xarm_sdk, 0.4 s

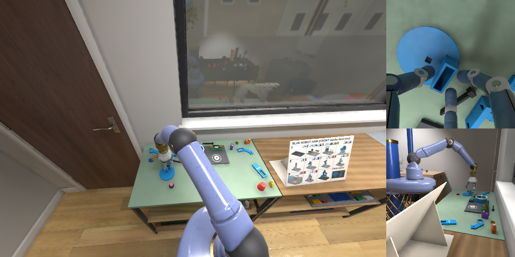R 537 286 845, -1 0 -100, 100 -2 -1, 32, tips 0 -33 147, 16 10 146, -16 10 146. Base. Camera 24 145 1622, 75 -6 -66, -8 -100 0
arm.set_servo_cartesian([537.4, 286.0, 844.6, -179.3, 0.2, 89.0])
arm.set_gripper_position(189)
arm.move_thumb(0.0, -33.4, 146.7)
arm.move_index(16.4, 9.5, 146.5)
arm.move_middle(-16.2, 9.8, 146.2)
base.move(0.0, 0.0, 0.0)

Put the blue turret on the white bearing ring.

arm.set_servo_cartesian([537.5, 286.2, 838.3, -179.5, 0.1, 89.0])
arm.set_gripper_position(164)
arm.move_thumb(0.0, -29.0, 146.8)
arm.move_index(12.4, 7.6, 147.0)
arm.move_middle(-12.7, 7.4, 146.7)
